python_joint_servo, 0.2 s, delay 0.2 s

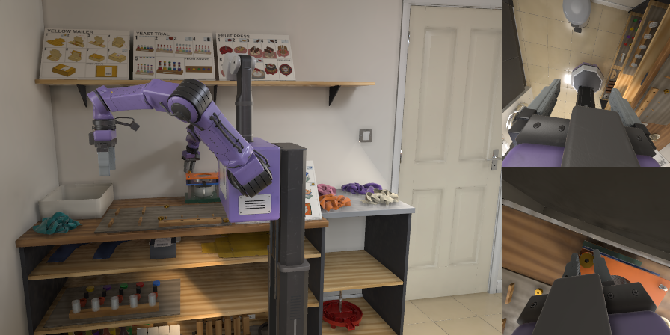R joints 129 55 -74 47 69 -68 -17, 233 -891 1015, 17 -29 -94, -86 -50 0, 28. L joints 145 19 51 84 -5 -104 77, 499 97 1208, 0 0 -100, 0 -100 0, 94. Torso joints 779. Base. Camera 272 1319 1417, -18 -97 -17, -98 18 0
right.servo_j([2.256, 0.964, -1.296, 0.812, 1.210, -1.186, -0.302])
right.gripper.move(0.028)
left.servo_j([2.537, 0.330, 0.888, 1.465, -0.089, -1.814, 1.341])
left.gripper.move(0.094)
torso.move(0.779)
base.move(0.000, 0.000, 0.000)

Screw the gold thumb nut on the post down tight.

right.servo_j([2.149, 0.897, -1.303, 0.847, 1.186, -1.143, 0.093])
right.gripper.move(0.022)
